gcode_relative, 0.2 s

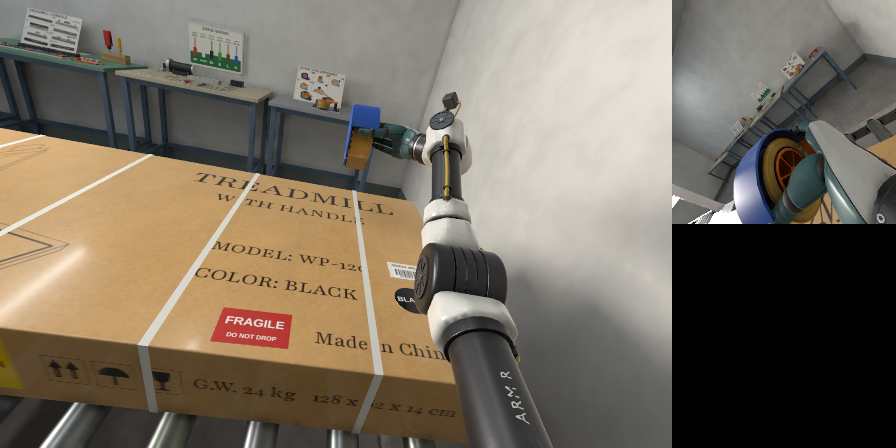R 716 -637 248, 81 59 -8, 58 -81 -7, 96, tips 16 -22 117, 21 111 119, 4 114 120, -13 119 114, -28 112 97. Base. Head -42 16. Camera 209 -69 384, 60 -64 -47, -64 -74 19

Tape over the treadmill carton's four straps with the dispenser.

G91 G1 X11.9 Y-28.4 Z-29.5 A2.2 B0.2 C-8.1 S96.0
